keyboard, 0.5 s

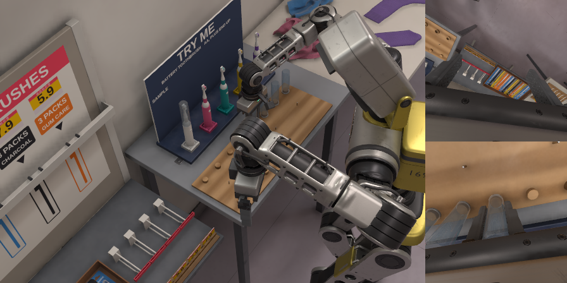R 21 1459 1279, 0 100 0, -60 0 -80, 28. L 6 1038 683, 0 100 0, -27 0 -96, 110. Base. Camera 1514, -6 77 63, 100 8 0

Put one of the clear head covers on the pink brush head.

R> a19 r68 w1 x2
